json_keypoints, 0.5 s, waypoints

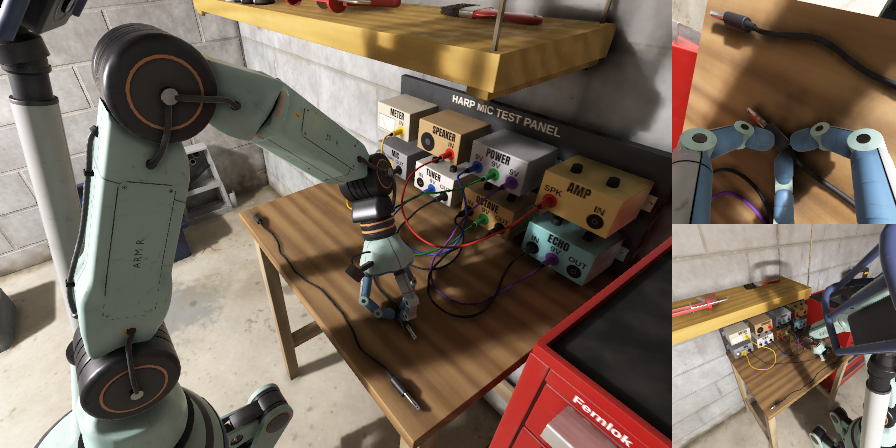R 396 -112 6, -8 -51 -86, 12 85 -52, 18, tips 0 -19 133, 14 8 133, -14 8 133. Base. Camera 96 -428 535, 40 70 -60, 84 -53 -6
{"arm": {"points": [405.2, -51.0, 109.1, 393.3, -128.0, 15.9, 397.9, -96.1, -3.4], "thumb": [0.0, -18.8, 132.7], "index": [13.8, 7.6, 133.0], "middle": [-13.7, 7.7, 132.9]}, "base": [0.0, 0.0, 0.000]}

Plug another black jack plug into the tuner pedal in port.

{"arm": {"points": [405.2, -50.8, 108.0, 393.9, -124.6, 12.9, 397.5, -99.5, -2.4], "thumb": [0.0, -16.8, 132.1], "index": [7.4, 4.1, 131.8], "middle": [-8.9, 5.6, 131.4]}, "base": [0.1, 0.0, 0.000]}
